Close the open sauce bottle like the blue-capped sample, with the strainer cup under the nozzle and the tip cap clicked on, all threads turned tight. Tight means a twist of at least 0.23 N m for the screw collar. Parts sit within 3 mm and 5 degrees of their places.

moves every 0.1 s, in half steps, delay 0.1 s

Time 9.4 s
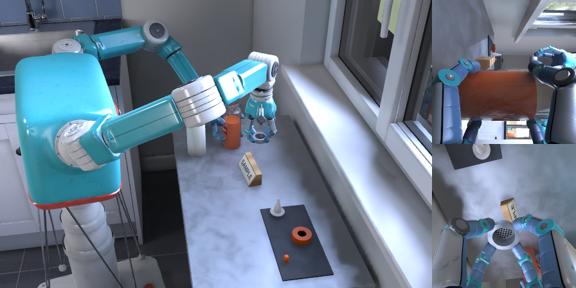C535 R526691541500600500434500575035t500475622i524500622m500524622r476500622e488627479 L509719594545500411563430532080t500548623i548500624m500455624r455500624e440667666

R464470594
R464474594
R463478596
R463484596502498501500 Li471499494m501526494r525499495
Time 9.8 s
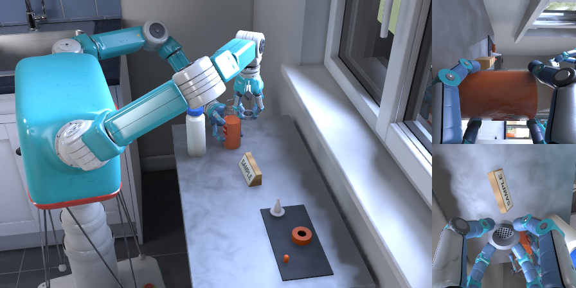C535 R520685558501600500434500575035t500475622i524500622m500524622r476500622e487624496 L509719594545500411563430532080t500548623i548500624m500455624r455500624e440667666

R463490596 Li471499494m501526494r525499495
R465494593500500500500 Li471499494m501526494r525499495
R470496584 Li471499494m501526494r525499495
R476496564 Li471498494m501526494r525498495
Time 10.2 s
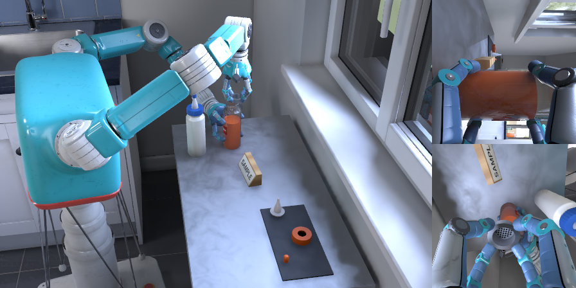C535 R511683582500600500433500575035t500475622i524500622m500524622r476500622e484626514 L509719594545500411563430532080t500548623i548500624m500455624r455500624e440667666

R484496541 Li471498494m501526494r525498494
R489496519 Li471498494m501526494r525498494
R494498506 Li471498494m501526494r525498495
Li471498494m501526494r525498495
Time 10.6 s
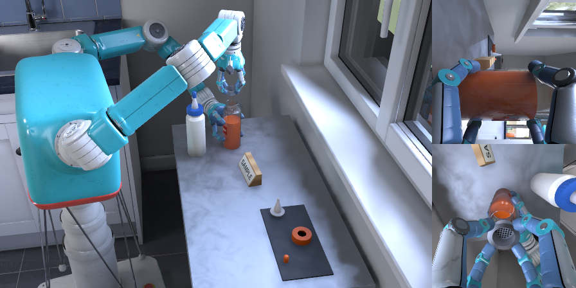C535 R508683592500600500433500575035t500475622i524500622m500524622r476500622e481628524 L509719595545500411563430532080t500548623i548500624m500455624r455500624e440667666

Li471498494m501526494r525498495
Li471498494m501526494r525498495
Li471498494m501526494r525498495
R500504500 Li471498494m501526494r525498495
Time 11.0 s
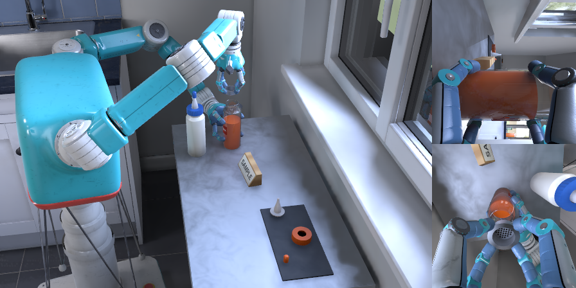C535 R508683592500600500433500575035t500475622i524500622m500524622r476500622e481628524 L509719595545500411563430532080t500548623i548500624m500455624r455500624e440667666

R505520503 Li471498494m501526494r525498495
R507534504 Li471498494m501526494r525498495
R503540504 Li471497494m501526494r525497495
R499536502 Li471497494m501526494r525497495
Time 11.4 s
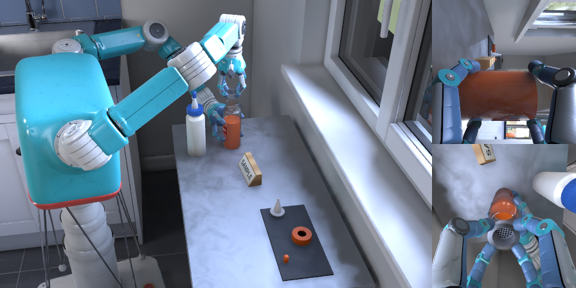C535 R509687592500600500434500575035t500475622i524500622m500524622r476500622e482630525 L509719595545500411563430532080t500548623i548500624m500455624r455500624e440667666

R498528499e504506502 Li471497494m502526495r525497495
R498516499 Li471497494m502526495r525497495
R498506499 Li471497494m502526494r525497495
R498502499t500505498i492500497m500492497r508500497 Li471497494m502526494r525497495
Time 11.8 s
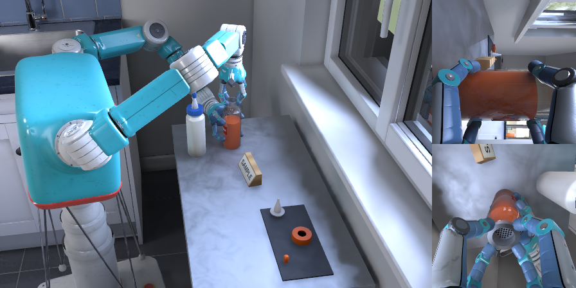C535 R509694593500600500433500575035t500475622i524500622m500524622r476500622e483632525 L509719594545500411563430532080t500548623i548500624m500455624r455500624e440667666

Rt500499500i499500500m500499500r501500500 Li471497494m502526494r525497495
Rt500498500i501500500m500501500r499500500 Li471497494m502526495r525497495
Rt500498500i503500500m500503500r497500500 Li471497494m502526495r525497495
R498498499t500497500i503500500m500504500r497500500 Li471497494m502526495r525497495
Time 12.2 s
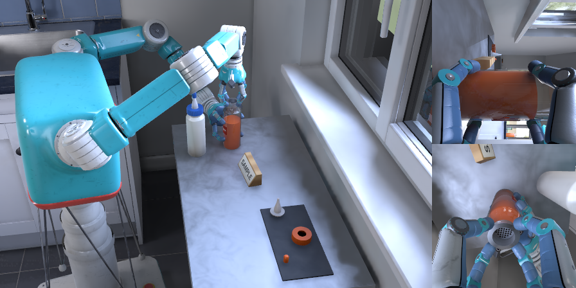C535 R509694593500600500433500575038t500474622i526500623m500525623r474500623e483633525 L509719594545500411563430532080t500548623i548500624m500455624r455500624e440667666

Rt500497500i503500500r497500500 Li471496494m502526494r525496495
Ri503500500m500504500r497500500 Li471496494m502526494r525496495
R498486499t500498500i503500500r497500500 Li471496493m502526494r525496495
R498470495 Li471496493m502526494r525496495
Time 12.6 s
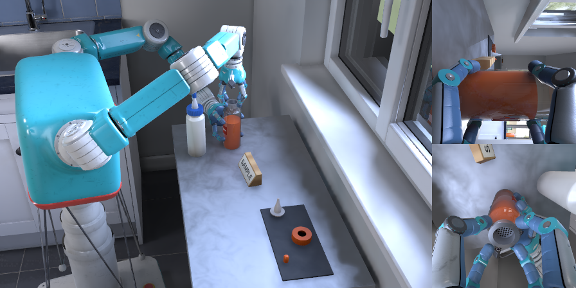C535 R509695593500600500433500575045t500470622i529500623m500529623r471500623e483633525 L509719594545500411563430532080t500548623i548500624m500455624r455500624e440667666

R506466473i502500500m500502500r498500500 Li471496494m502526494r525496495
R518482439 Li471496494m502526494r525496495
R528504412t500503500i496500500m500496500r504500500 Lt500484498i471496494m502526494r525496495
R533518399 Li471496494m502526494r525496495
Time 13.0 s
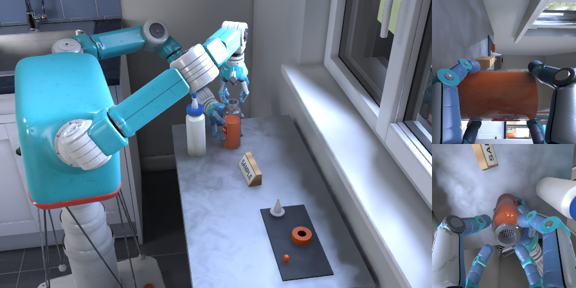C535 R510690589500600500433500575049t500469622i531500623m500531623r469500623e484629519 L509719595545500411563430532080t500548623i548500624m500455624r455500624e440667666

R531522398t500503500 Li471496494m502526494r525496495
R532524397t500501500 Li471496494m502526494r525496495
R532526397t500505499i492500498m500492498r508500498 Li471496494m502526494r525496495
R532526397t500500501i498500500m500498500r502500500 Li471496494m502526494r525496495
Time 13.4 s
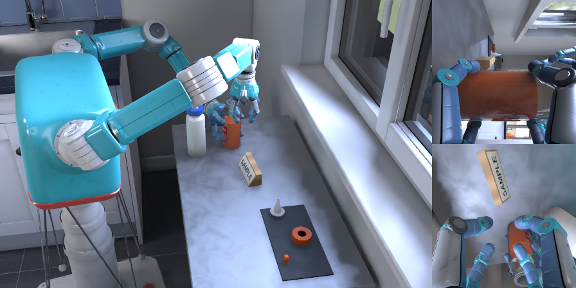C535 R517694568500600500433500575042t500472622i527500623m500527623r473500623e489628500 L509719595545500411563430532080t500548623i548500624m500455624r455500624e440667666

R533524399t500504499i492500498m500493498r508500498 Li471496494m502526494r525496495
R533524399t500499501i503500501m500503501r497500501 Li471496494m502526494r525496495
R532524397i503500501m500503501r497500501e494510428 Li471496494m502526494r525496495
R532524397 Li471496494m502526494r525496495
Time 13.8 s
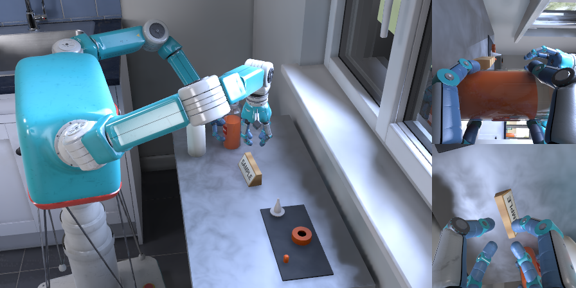C535 R525701543500600500433500575034t500475622i522500622m500522622r478500622e490631482 L509719595545500411563430532080t500548623i548500624m500455624r455500624e440667666

R531524398 Li471496494m502526494r525496495
R533524399 Li471496494m502526494r525496495
R531528403 Li471496494m502527494r525495495
R529536411 Li471496494m502527494r525495495
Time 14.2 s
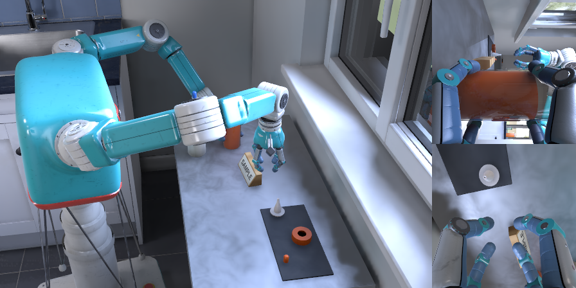C535 R533707521500600500433499575039t500474623i526500623m500526623r474500623e488634467 L509719594545500411563430532080t500548623i548500624m500455624r455500624e440667666

R521540432 Li471495494m502527494r525495495
R510538460 Li471495494m502527494r525495495
R502526483 Li471495494m502527494r525495495
R500510496 Li471495494m503527494r525495495
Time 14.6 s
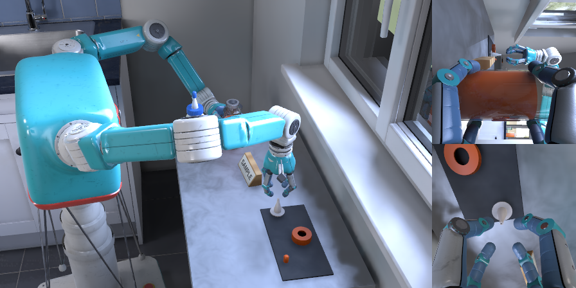C535 R537715507499600500433499575039t500474623i526500623m500526623r474500623e487639459 L509719594545500411563430532080t500548623i548500624m500455624r455500624e440667666

Li471495494m503527494r525495495
Li471495494m503527494r525495495
Li471495494m503527494r525495495
Li471495494m503527494r524495495
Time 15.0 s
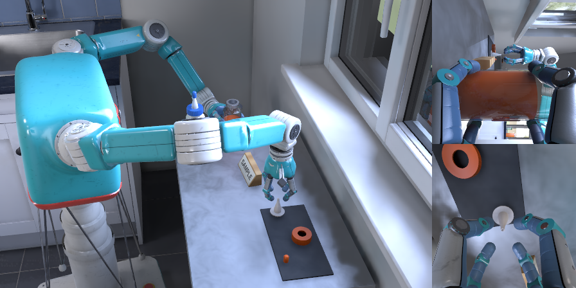C535 R538717506500600500433500575039t500474623i526500623m500526623r474500623e488640459 L509719595545500411563430532080t500548623i548500624m500455624r455500624e440667666

R497500501t500503500i497500500m500497500r503500500 Li471495494m503527494r524495495
R499514502t500504499i495500499m500495499r505500499 Li471495494m503527494r524495495
R501532503t500503500i497500500m500498500r503500500 Lt500485499i471495494m503527494r524495495
R501548503t500510500i491500500m500491500r509500500e511514513 Li471495494m503527494r524495495
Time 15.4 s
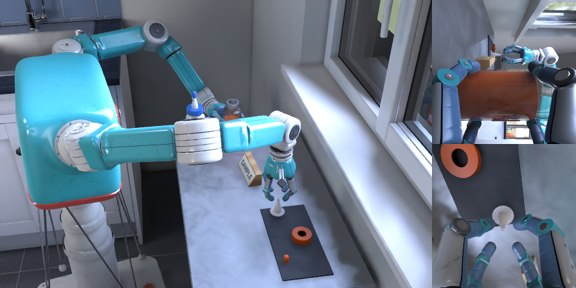C535 R538718506500600500433500575036t500475623i525500623m500525623r475500623e488641460 L509719595545500411563430532080t500548623i548500624m500455624r455500624e440667666

R499558502t500502499i497500499m500497499r503500499 Li471495494m503527494r524495496
R498548499t500506498i491500497m500491497r509500497 Li471495494m503527494r524495496
R498532499t500504500i496500500m500496500r504500500 Li471495494m503527494r524495496
R498512499t500502501i498500501m500498501r502500501 Li471495494m503527494r524495496
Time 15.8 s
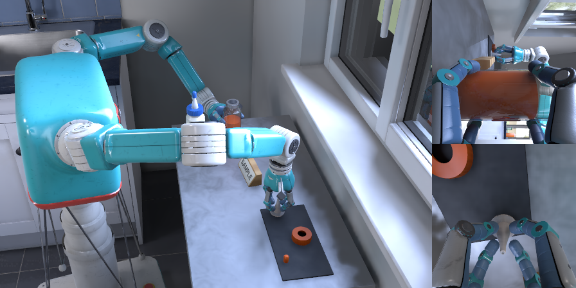C535 R538730507499600500433499575023t500482622i517500622m500518622r483500622e490645462 L509719594545500411563430532080t500548623i548500624m500455624r455500624e440667666

R498502499i504500502m500499502r496500502 Li471495493m503527493r524495495
Rt500501499i498500499m500499499r502500499 Li470495493m503527493r524495495
Rt500505497i492500496m500493496r508500496 Li470495494m503527494r524495496
R498494499t500509495i486500493m500488493r514500493 Li471495494m503527494r524495495
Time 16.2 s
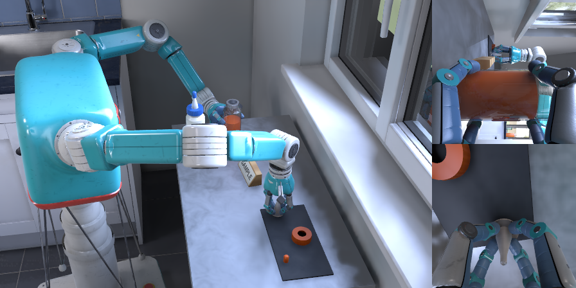C535 R538732507500600500433500575019t500484623i517500623m500516623r483500623e491646462 L509719594545500411563430532080t500548623i548500624m500455624r455500624e440667666

R497480501 Li471495494m503527494r524495495
R495462504 Li470495494m503527494r524495495
R491442520t500507497 Li470495494m503527494r524495495
R485430540m500490495 Li470495494m503527494r524494495
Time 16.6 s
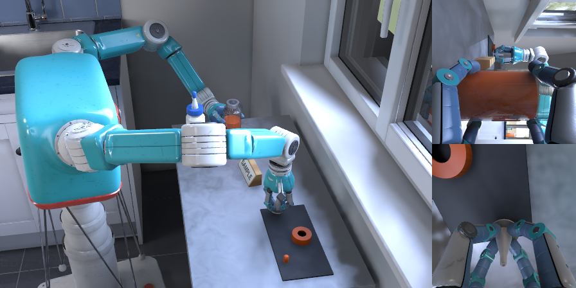C535 R538729507500600500433500575016t500485622i514500622m500514621r486500622e490644462 L509719594545500411563430532080t500548623i548500624m500455624r455500624e440667666

R477430563 Li470495493m503527494r524494495
R471438578 Li470495494m503528494r524494496
R469440586 Li470495494m503528494r524494496
R468440587 Li470495494m503528494r524494496
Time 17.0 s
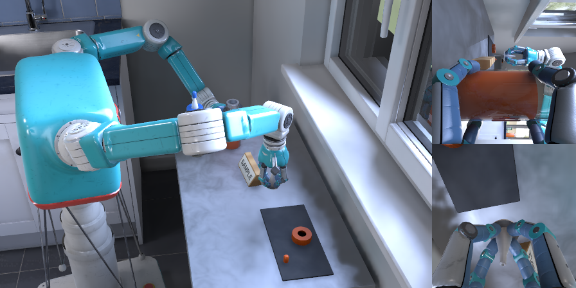C535 R534715519500600500433500575016t500485622i514500622m500514621r486500622e490638467 L509719594545500411563430532080t500548623i548500624m500455624r455500624e440667666

R466440586 Li470494494m503528494r524494496
R467442585 Li470494494m503528494r524494496
R469442586e498472563 Li470494494m503528494r524494496
R469442586e493470567 Li470494494m503528494r524494496
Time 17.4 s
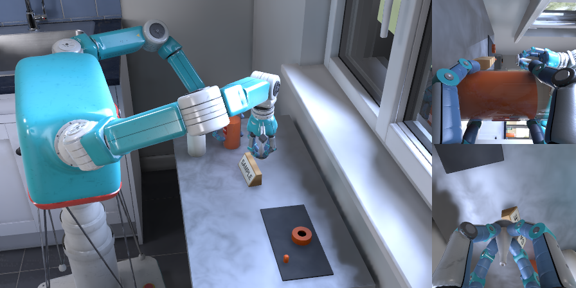C535 R527703538500600500433500575016t500485622i514500622m500514621r486500622e490632478 L509719594545500411563430532080t500548623i548500624m500455624r455500624e440667666

R468440587 Li470494494m503528494r524494496
R467444585 Li470494494m503528494r524494496
R467448589 Li470494494m503528494r524494496
R466454591 Li470494494m503528494r524494496
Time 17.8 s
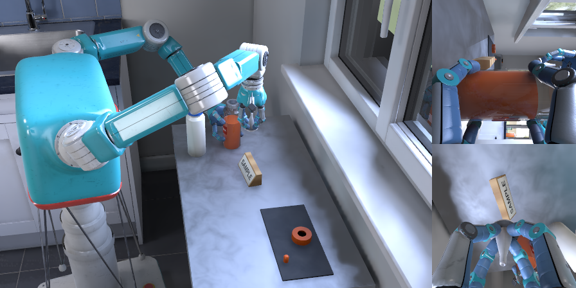C535 R521691557500600500433500575016t500485622i514500622m500514621r486500622e488626493 L509719595545500411563430532080t500548623i548500624m500455624r455500624e440667666

R466462595 Li470494494m503528494r524494496
R466470595 Li470494494m503528494r524494496
R465478593 Li470494494m503528494r524494496
R467484585 Li470494494m503528494r523494496
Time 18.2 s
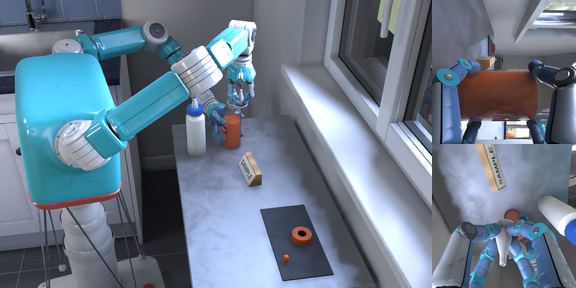C535 R515684574500600500434500575016t500485622i514500622m500514621r486500622e485625511 L509719594545500411563430532080t500548623i548500624m500455624r455500624e440667666

R475490566 Li470494494m503528494r523494496
R483494543 Lt500485499i470494494m503528494r523494496
R491496520 Li470494494m503528494r523494496
Li470494494m504528494r523494496
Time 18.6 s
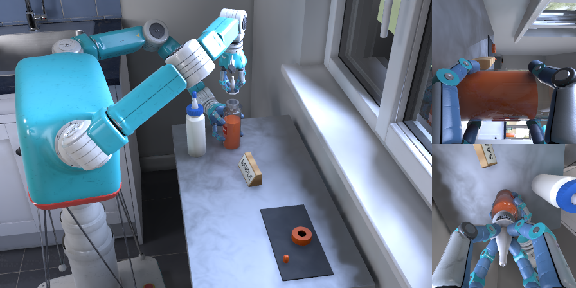C535 R509682592500600500434500575016t500485622i514500622m500514621r486500622e481628525 L509719595545500411563430532080t500548623i548500624m500455624r455500624e440667666

R497498501m500491496 Li470494494m504528494r523494496
Li470494493m504528493r523494495
Li470494493m504528493r523494495
Li470494494m504528494r523494496
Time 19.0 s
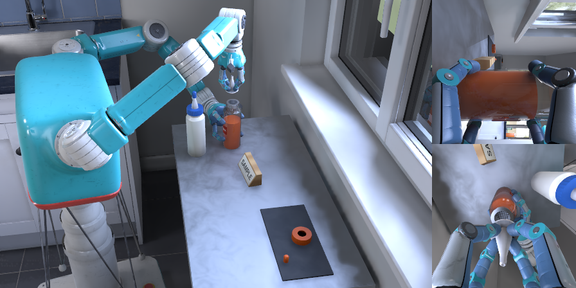C535 R509682593500600500434500575016t500485622i514500622m500514621r486500622e480628526 L509719595545500411563430532080t500548623i548500624m500455623r455500624e440667666

R501504498 Li470494494m504528494r523494496
R503520499 Li470494494m504528494r523494496
R503534499 Lt500486499i470494494m504529494r523494496
R500542500 Li470494494m504529494r523494496
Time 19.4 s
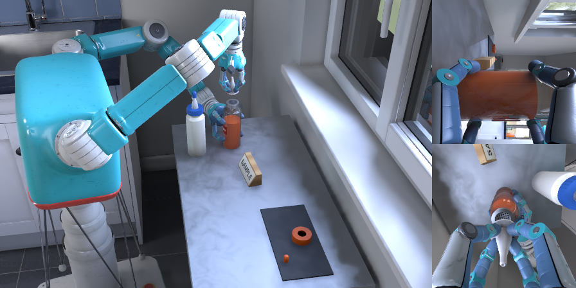C535 R509684593500600500434500575016t500485622i514500622m500514621r486500622e481629526 L509719595545500411563430532080t500548623i548500624m500455624r455500624e440667666

R500536500 Li470494494m504529494r523494496
R498526499 Li470494494m504529494r523494496
R498516499 Li470494494m504529494r523494496
Li470494494m504529494r523493496
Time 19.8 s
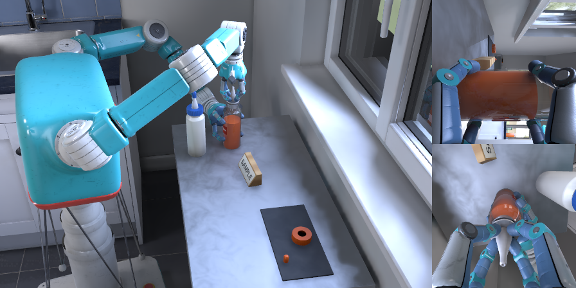C535 R510692593500600500433500575016t500485622i514500622m500514621r486500622e483632525 L509719594545500411563430532080t500548623i548500624m500455624r455500624e440667666

Rt500504498i494500497m500495498r506500497 Li470494494m504529494r523493496
Rt500499500i500500501m500499500r501500500 Li470494494m504529494r523493496
Rt500498500i502500500m500501500r499500500 Li470494494m504529494r523493496
Rt500497500i503500500m500503500r497500500 Li470494493m504529493r523493495
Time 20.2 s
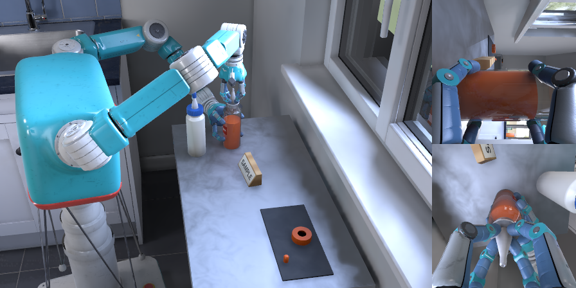C535 R510693593500600500433500575017t500485622i515500622m500515622r485500622e483632525 L509719595545500411563430532080t500548623i548500624m500455624r455500624e440667666

Rt500497500i504500500m500504500r496500500 Li470494494m504529494r523493496
Rt500494500i507500500m500506500r494500500 Li470494494m504529494r523493496
Rt500493501i508500501m500506501r494500501 Li470493494m504529494r523493496
Rt500493501i508500501m500505501r495500501 Li470493494m504529494r523493496
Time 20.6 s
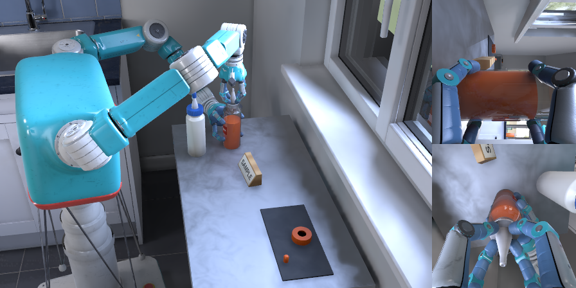C535 R510693593500600500433500575023t500482622i517500622m500518622r482500622e483632525 L509719594545500411563430532080t500548623i548500624m500455624r455500624e440667666

Rt500497501i506500502m500505501 Li470493494m504529494r523493496
Ri505500502 Li470493494m504529494r523493496
Ri501500501m500504501r498500500 Li470493494m504529494r523493496
Ri499500500m500501501 Li470493494m504529494r523493496
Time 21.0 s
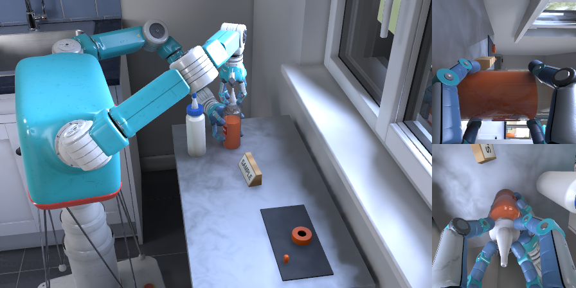C535 R510693593500600500433500575035t500475623i525500623m500523622r477500623e483632525 L509719594545500411563429532080t500548623i548500624m500455624r455500624e440667666

Li470493494m504529494r522493496
Li470493494m504529494r522493496
Li470493494m504529494r522493496
R498486499t500492500i508500500m500508500r491500500 Li470493494m504529494r522493496
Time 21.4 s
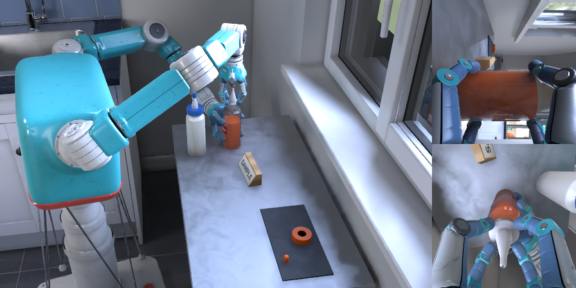C535 R510693593500600500433500575037t500475623i525500623m500525624r475500623e483632525 L509719595545500411563430532080t500548623i548500624m500455624r455500624e440667666

R498470499t500484500i515500500m500516500r484500500 Li470493493m504529493r522493496
R496450486500492500500 Li470493494m504529494r522493496
R494436465500478500500 Li470493494m504529494r522493496
R495450438500460500500 Li470493494m504529494r522493496
